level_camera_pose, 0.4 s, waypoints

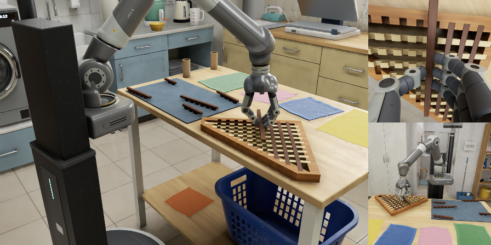R 263 534 1176, 8 100 -1, 99 -8 -11, 8, tips 0 -17 176, 30 14 178, 0 14 178, -30 14 178. Base. Camera 612, -1 42 91, 100 2 0
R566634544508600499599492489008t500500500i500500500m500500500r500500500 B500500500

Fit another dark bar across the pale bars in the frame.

R568637538509600498599491486000t500515494i500492497m500492497r500492497
